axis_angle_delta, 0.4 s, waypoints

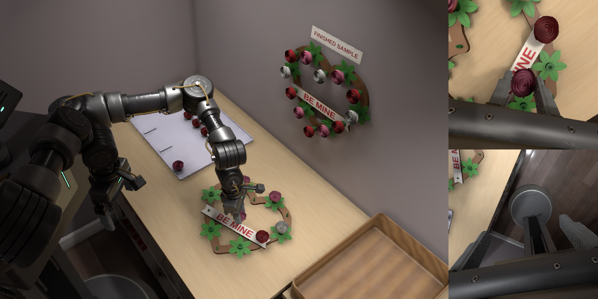R 316 22 419, 0 0 -100, 0 -100 0, 110. L 574 261 105, 17 -1 -99, -7 -100 0, 35. Base. Camera 700 -454 1190, -16 67 -72, 98 22 -2

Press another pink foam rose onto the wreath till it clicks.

right position: 0.0 -0.1 0.0; rotation: 0.98 -0.11 -0.18 0.1
left position: 1.3 -6.1 -1.5; rotation: 0.02 0.04 -1.00 2.6; gripper: 3.3
base: 0.0 0.0 0.0
